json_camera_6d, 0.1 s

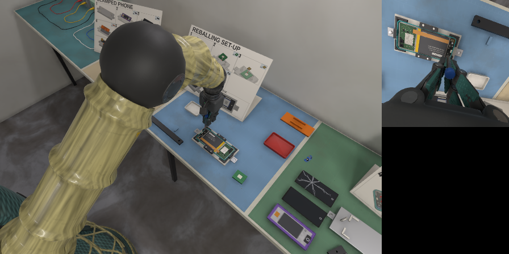R 78 -34 959, 0 59 81, -71 -57 41, 8. Base. Camera 856, -1 -58 -81
{"arm": {"position": [0.078, -0.034, 0.959], "rotation": [-0.700, 0.580, -0.417, -0.714, -0.566, 0.412], "gripper": 0.008}, "base": [0.000, 0.000, 0.000]}

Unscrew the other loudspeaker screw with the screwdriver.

{"arm": {"position": [0.075, -0.036, 0.960], "rotation": [-0.587, 0.657, -0.473, -0.810, -0.473, 0.347], "gripper": 0.006}, "base": [0.000, 0.000, 0.000]}
